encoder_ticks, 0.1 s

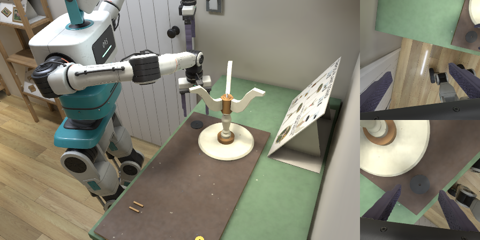R joints 98 1 -113 75 -76 70 -30, 471 34 884, 0 0 -100, -98 -19 0, 84. L joints -30 135 35 102 127 -80 34, 432 297 1098, 0 0 -100, 0 -100 0, 128. Torso joints 384. Base. Camera 598 -972 1652, -15 77 -62, 99 14 -8
3159,2055,759,2903,1185,2844,1703,84,1712,3589,2449,3213,3495,1143,2437,128,384,0,0,2048

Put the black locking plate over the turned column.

3156,2055,758,2903,1182,2841,1703,84,1712,3589,2450,3212,3495,1143,2437,128,384,0,0,2048
